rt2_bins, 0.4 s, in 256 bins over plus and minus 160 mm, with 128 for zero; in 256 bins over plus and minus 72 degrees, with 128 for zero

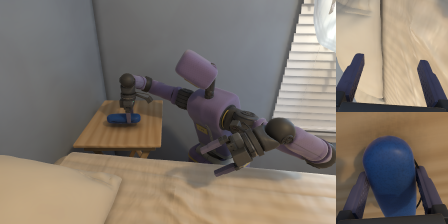R 368 -271 733, 1 -1 -100, 64 77 0, 57. L 406 245 828, 65 -54 -53, -33 42 -84, 68. Camera 747 487 1172, -56 -70 -45, -78 63 0

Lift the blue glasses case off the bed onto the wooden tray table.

0 128 128 124 128 128 128 73 128 128 128 128 128 128 0
